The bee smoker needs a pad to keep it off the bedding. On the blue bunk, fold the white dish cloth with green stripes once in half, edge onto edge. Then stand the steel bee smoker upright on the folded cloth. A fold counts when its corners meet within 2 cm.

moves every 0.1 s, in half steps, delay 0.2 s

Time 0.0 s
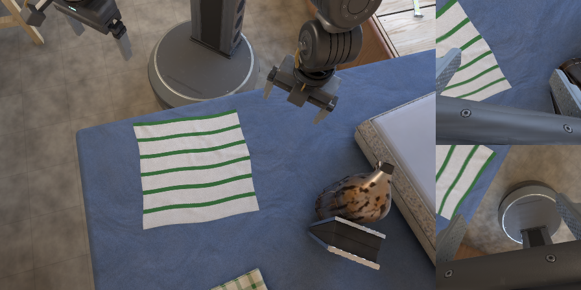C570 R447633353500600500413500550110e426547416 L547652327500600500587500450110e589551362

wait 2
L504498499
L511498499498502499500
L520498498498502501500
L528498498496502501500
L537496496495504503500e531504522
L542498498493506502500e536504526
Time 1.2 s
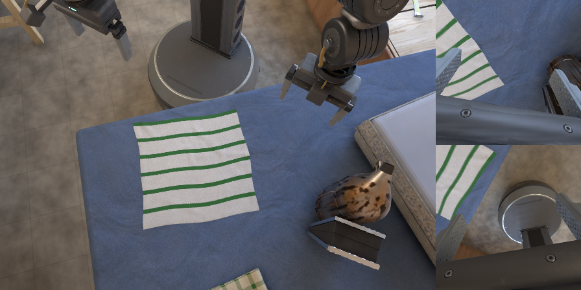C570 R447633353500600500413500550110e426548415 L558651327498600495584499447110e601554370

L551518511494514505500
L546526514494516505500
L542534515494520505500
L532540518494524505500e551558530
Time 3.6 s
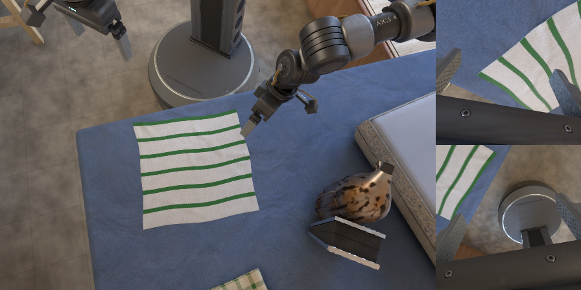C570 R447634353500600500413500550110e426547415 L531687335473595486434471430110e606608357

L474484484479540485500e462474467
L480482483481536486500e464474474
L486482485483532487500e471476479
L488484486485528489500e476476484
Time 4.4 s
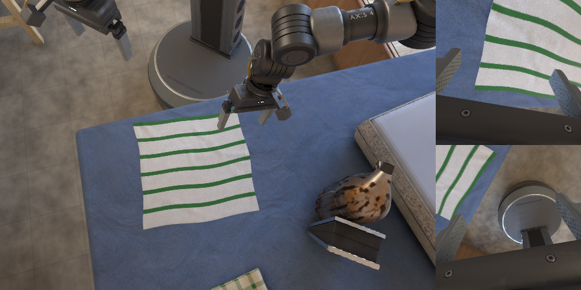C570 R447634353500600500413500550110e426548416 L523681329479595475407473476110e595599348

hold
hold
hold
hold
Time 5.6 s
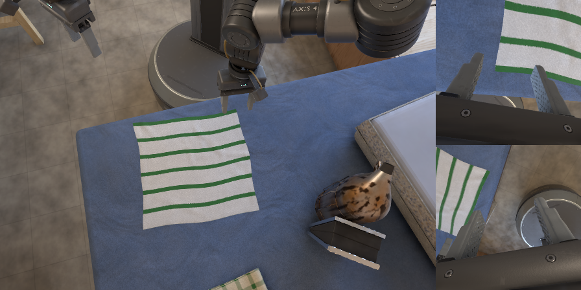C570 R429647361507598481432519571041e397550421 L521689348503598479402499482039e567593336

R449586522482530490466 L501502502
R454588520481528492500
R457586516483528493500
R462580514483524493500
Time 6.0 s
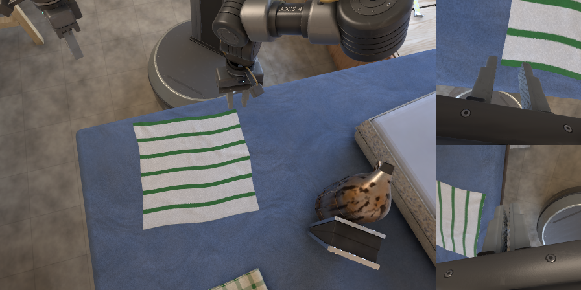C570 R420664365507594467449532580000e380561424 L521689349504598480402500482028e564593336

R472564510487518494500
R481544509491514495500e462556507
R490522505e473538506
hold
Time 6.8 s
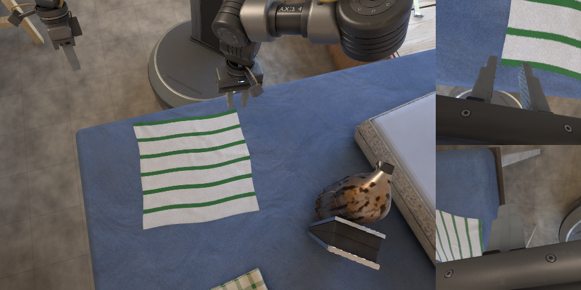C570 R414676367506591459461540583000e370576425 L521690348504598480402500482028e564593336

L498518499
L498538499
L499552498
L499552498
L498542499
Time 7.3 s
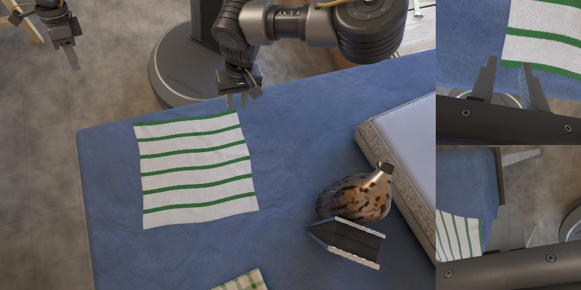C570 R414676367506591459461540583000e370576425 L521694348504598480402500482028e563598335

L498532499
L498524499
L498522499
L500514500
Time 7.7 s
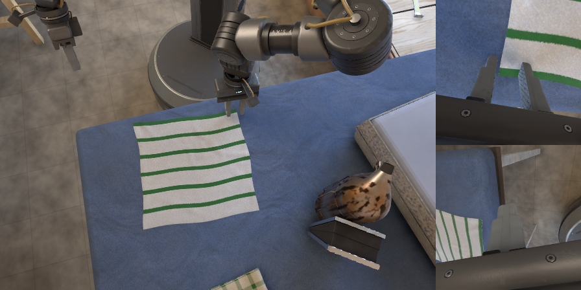C570 R414676367506591459461540583000e370576425 L521702348504598480402500482028e563604335

hold
hold
hold
L502510501501500498472
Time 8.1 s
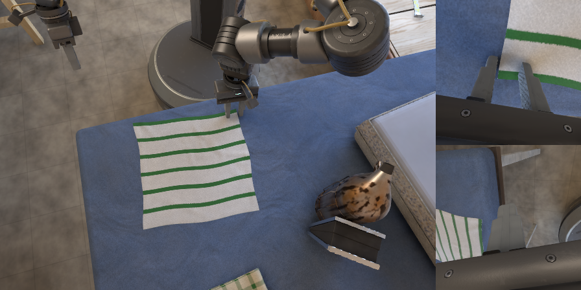C570 R414676367506591459461540583000e370576425 L521703348503598479402499482028e563605335

hold
hold
hold
hold
L506510502
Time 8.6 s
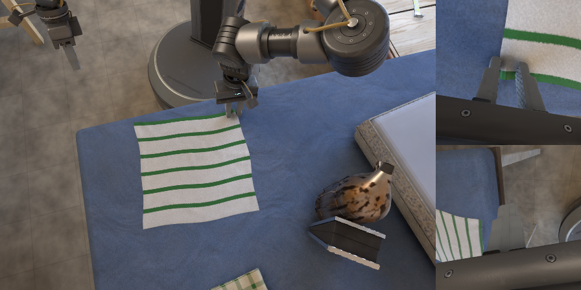C570 R414676367506591459461540583000e370576425 L520703348503598479402499482003e563605335

R501500498 L501498502
L491480502
L473452500500500500500
L452428500499500504500e457438495
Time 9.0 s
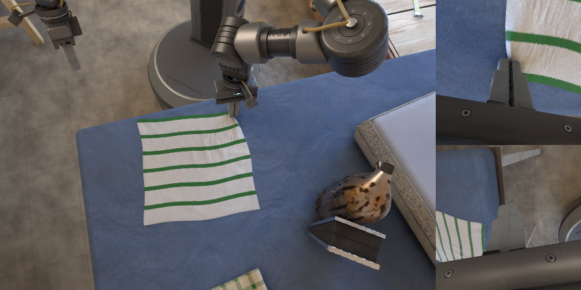C570 R414676367506591459461540583000e370576425 L520703348504598479402500482002e561604335

R499498502 L431420500e439420496
L415430497501500502500e416416502
L404444494501500502500e408432506
L396460491e410456506
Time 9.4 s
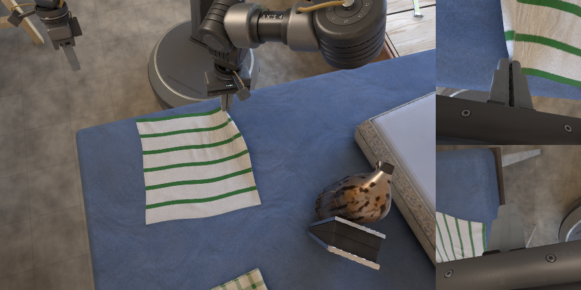C570 R414676367506591459461540583000e370576425 L507688348502598479402498482002e550590334

L391476488499500504500e414480507
L388488485499500504500e416492508
L391498480499500504500e417504510
L398508479499500504500e426510511
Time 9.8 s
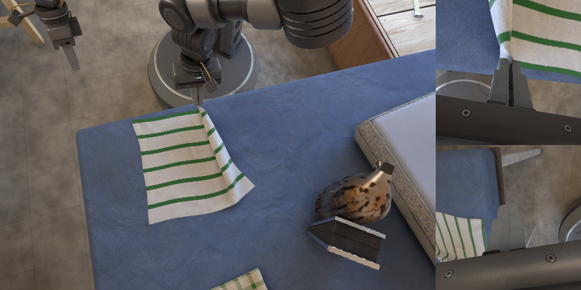C570 R414676367506591459461540583000e370576425 L486682345500598479402496482002e532584336

L412512480
L432512483499500504500
L457508489
L483504495
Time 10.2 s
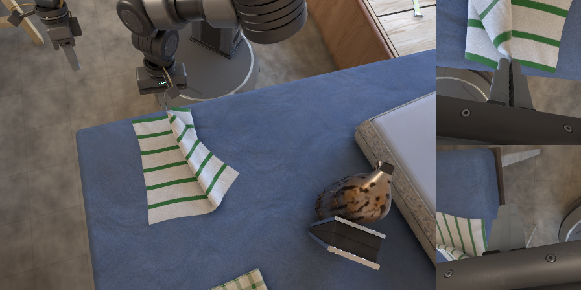C570 R414676367506591459461540583000e370576425 L469684341498598479402494481002e519586338

hold
hold
hold
hold
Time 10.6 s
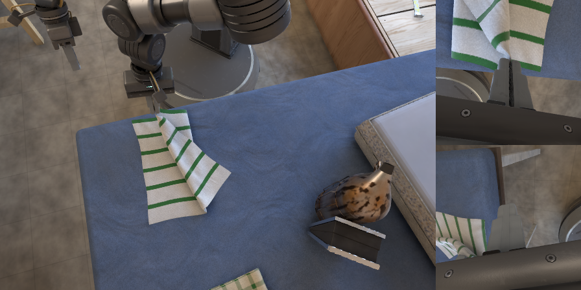C570 R414676367506591459461540583000e370576425 L466685341498598478402494482002e517587338

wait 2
L486512498
L470524497499500502500
L453538496
L447544496499500504500
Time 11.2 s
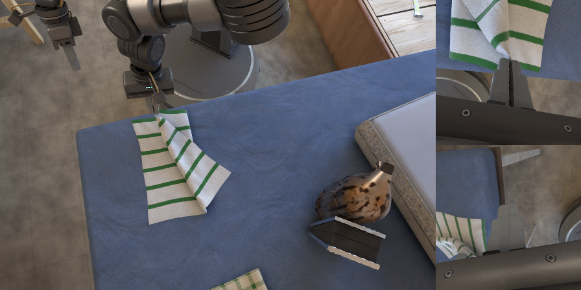C570 R414676367506591459461540583000e370576425 L464687340498598478402493481002e515589339

L453542496
L464536495
L470532495
L474530496
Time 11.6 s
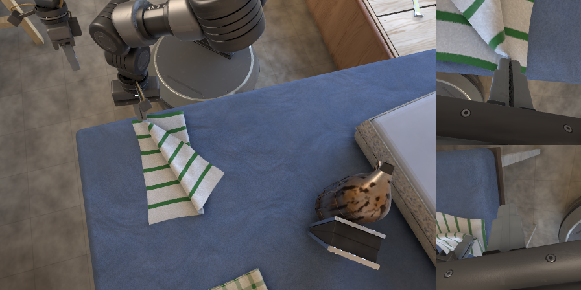C570 R414676367506591459461540583000e370576425 L454696339496597478402492481002e508596341

L476530497
L480526496
L488516498
L496506499
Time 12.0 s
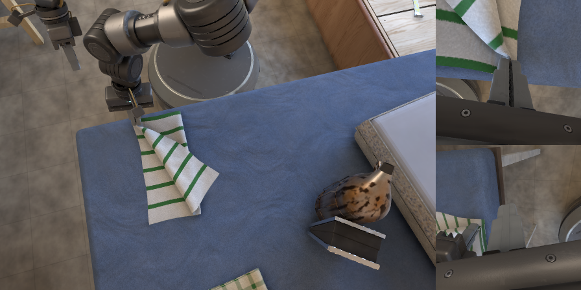C570 R414676367506591459461540583000e370576425 L450701339496597478402492481002e503601342

hold
hold
L500500500500500500526
hold
hold
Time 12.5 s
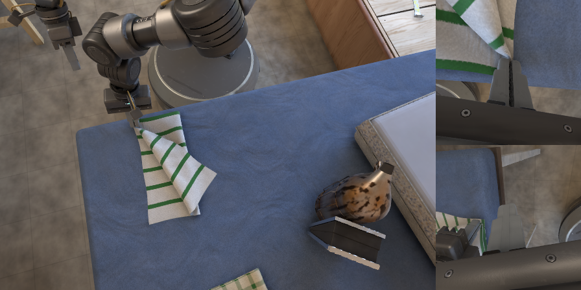C570 R414676367506591459461540583000e370576425 L450702338496597478402492481006e503602343

hold
L500498500
L502480501
L502456499
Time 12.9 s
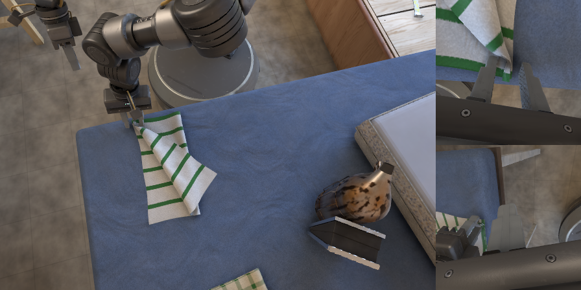C570 R414676367506591459461540583000e370576425 L449702339496597478402492481028e503602343

L518442489500494500500e526452491
R502500501 L541444475502484499500e535454488
R516506490500498500500 L570454456502474499500
R532512476500496500500 L588464443503466497500
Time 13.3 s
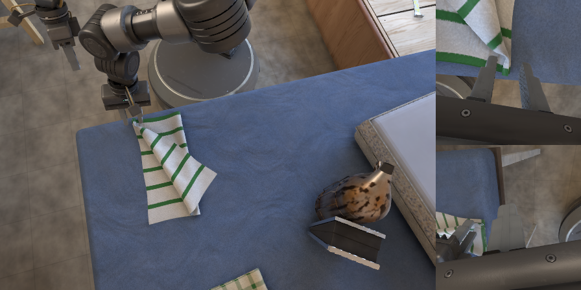C570 R414676367506591459461540583000e370576425 L452694337496597478403492479028e507594341

R556520461500492500500 L601476437503462497500
R572526449500490500500 L601482435503462497500
R584530442500488500500 L600490438501460496500
R588530439500488500500 L595496441502460494500e560496489
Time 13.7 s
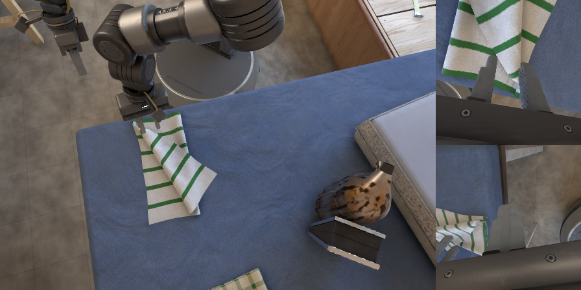C570 R422679362508591459458540581000e377580418 L469687326503598480410494457028e522591336

R588530439500486500500 L590504444502460494500e555500492
R588532439500486500500 L588508445504460495500e552504493
R583530440498488499500 L585514448503460497500e548510494
R579528445498488499500 L582514452503462497500
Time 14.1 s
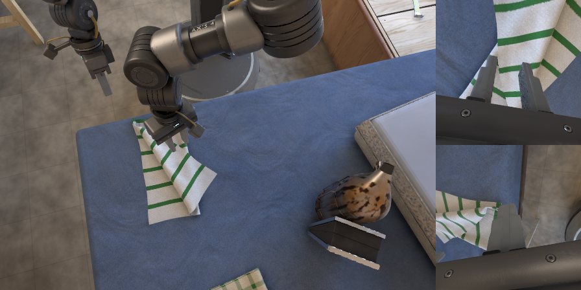C570 R441686348512591461450540577000e393587407 L489687313512598484427498432028e534591334

R564522455498490499500 L567512460501468496500
R548516466 L549508471501476496500
R524510482500498500500 L526504485
R510504495500498500500 L511502493
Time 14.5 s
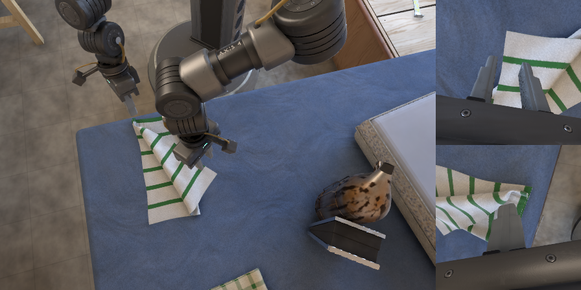C570 R453690339515591461445540573000e406594401 L502689306516598488442500418028e540593334

hold
hold
hold
R498514499 L498516499498498499500
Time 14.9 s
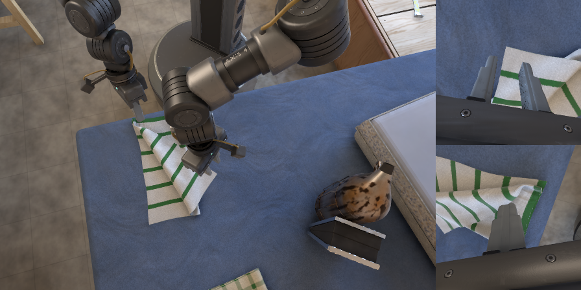C570 R456691338515591461444540573000e407594401 L504690304517598489445500416028e541594334

R498528499 L499536498
R498540499 L497550495
R498538499 L498550493
R499532502 L499540496
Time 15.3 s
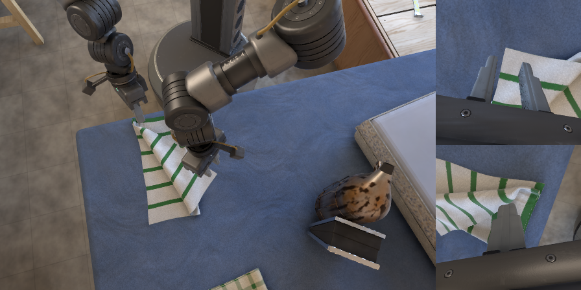C570 R455696338515591461444540573000e408598401 L504695304518598489446500416028e540598333

R499524502498500501500 L500530500
R500520500 L500522500
R500518500 L500520500
R500512500 L500514500
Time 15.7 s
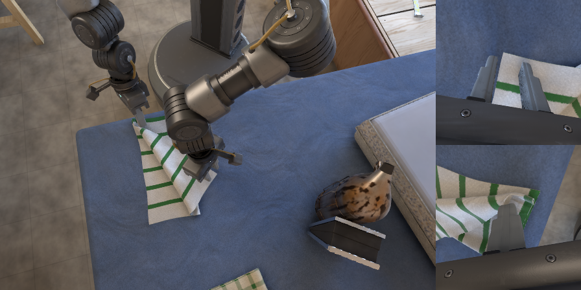C570 R455702338514591461444540573000e408602400 L504703303518598488446500416028e538602333

hold
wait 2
L500504500500500500472
hold
hold
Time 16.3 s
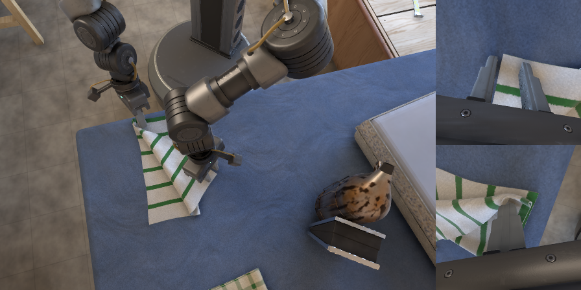C570 R455702338515591460444541572000e409603400 L504703303518598488446499416028e538603333

L500504500502500501500
hold
hold
L500496500500504500500
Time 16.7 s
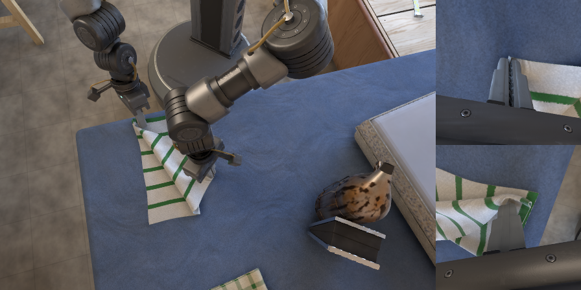C570 R455702338515591460444541572000e409603400 L504703303517598488446499416002e538603333

L495478496498510501500
L485454487493518504500
L473432479488526507500
L459426471487532509500e511444503
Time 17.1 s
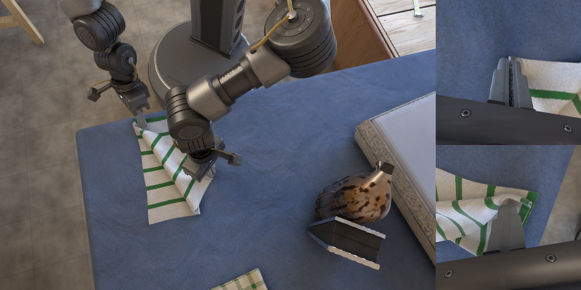C570 R455702338515591460444541572000e409603400 L502698302514598483439496421002e540600333

L445430460484534510500
L432446450484536510500
L420462440484536510500
L415482436484534510500
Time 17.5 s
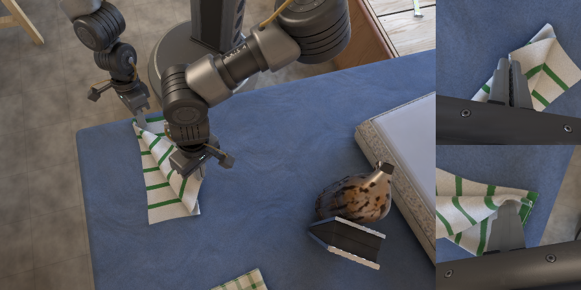C570 R455702338515591460444541572000e409603400 L493686295504596473425485436002e540591334

L417500437484532510500
L428510447487528509500
L446512458490522505500
L468510476494514505500
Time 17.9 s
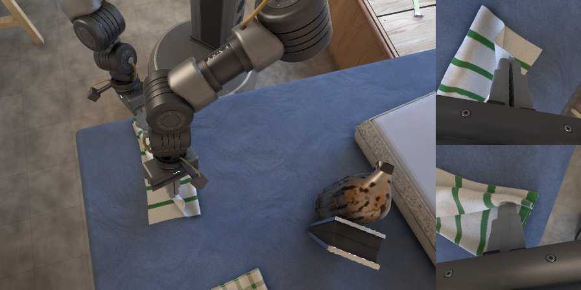C570 R455702338515591460444541572000e409603400 L476685282491593464413475457002e531593334

L485506489
hold
hold
hold
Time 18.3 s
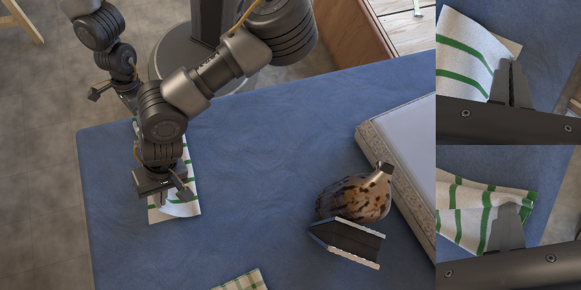C570 R455702338515591460444541572000e409603400 L473686280488592463412473461002e529595335

L502514492495508503500
L503526484490514505500
L503538478488520507500
L495538475488522507500e528538496
L487542479490516505500e509544498
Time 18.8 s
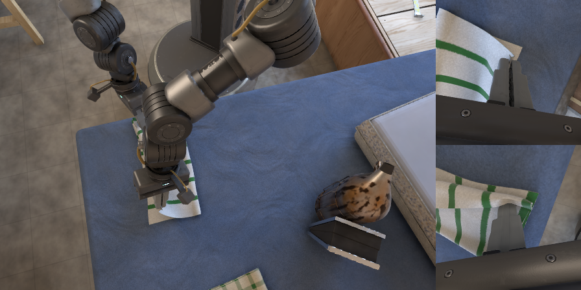C570 R455702338515591460444541572000e409603400 L473690278483590460410469469002e532599334

L478540483494508505500e485536502
L472538489e469532505
L473532492
L483520495
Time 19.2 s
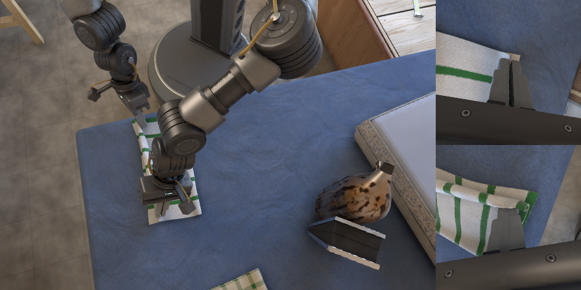C570 R455702338515591460444541572000e409603400 L470698274477588457409465478002e531606334

hold
hold
hold
L500500500500500500516
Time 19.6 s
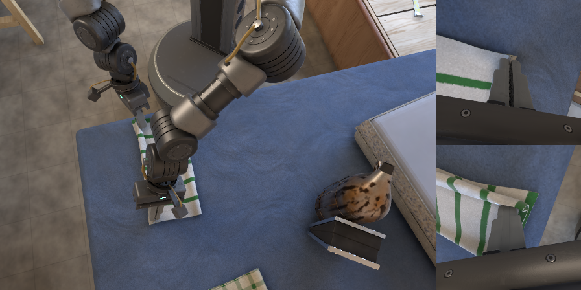C570 R455702338515591460444541572000e409603400 L468700274477587457409465478002e528609335

hold
hold
hold
hold
hold
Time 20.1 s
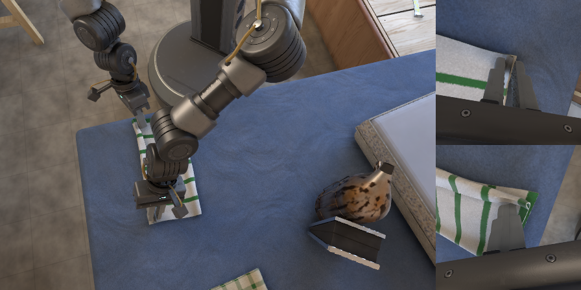C570 R455702338515591460444541572000e409603400 L468700274477587457409465478018e528609335

L498500499
R490498499 L486500498
R476492495 L473500494
R461488492 L465494491
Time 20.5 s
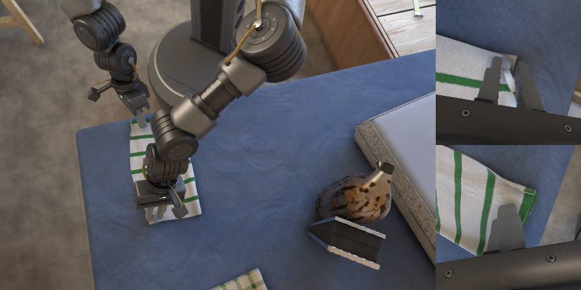C570 R455702338515591460444541572000e408603400 L467700273477587457409465478018e527609335

R452486492 L469484493
R468466501 L482462497
R491444510 L498444499
R509436513 L508442502
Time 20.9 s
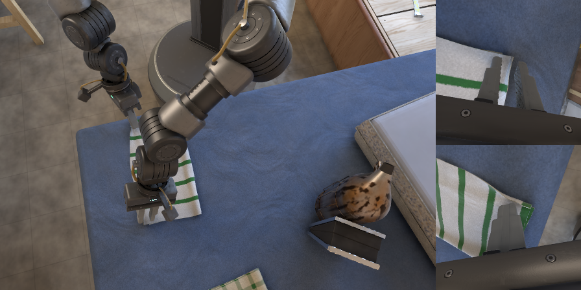C570 R448700336515591460444541573000e403600402 L461698272477587457409465478018e521608336

R509448511 L508454502
R505470506 L504474501
hold
hold
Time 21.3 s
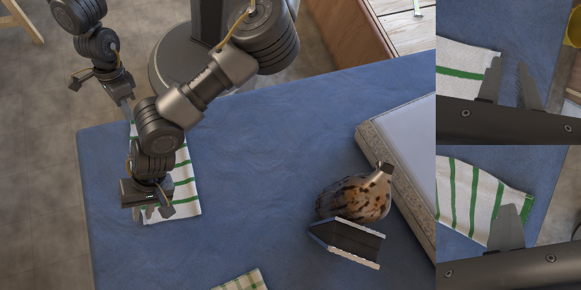C570 R448689338514591460444541572000e402591403 L462688272477587457409465478018e524602335

hold
hold
R487498515500502500500 L516494515495500503540
R472494529500504500500 L532486531490500505540
